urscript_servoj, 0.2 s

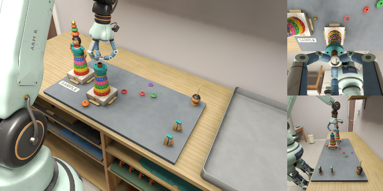R joints -17 23 95 1 66 136, 432 146 226, -19 0 -98, -49 -86 10, 26, tips 0 -21 131, 18 10 131, -19 10 131. Torso joints 286. Base. Camera -107 -354 678, 66 35 -67, 52 -85 7
servoj([-0.2937, 0.3983, 1.6622, 0.0218, 1.1470, 2.3814])
rq_move(208)
set_thumb([0.000, -0.021, 0.131])
set_index([0.018, 0.010, 0.131])
set_middle([-0.019, 0.010, 0.131])
set_torso([0.286])
set_base([0.000, 0.000, 0.0000])

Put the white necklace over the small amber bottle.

servoj([-0.2956, 0.3894, 1.6972, 0.0355, 1.1453, 2.3763])
rq_move(235)
set_thumb([0.000, -0.015, 0.128])
set_index([0.009, 0.005, 0.125])
set_middle([-0.010, 0.004, 0.126])
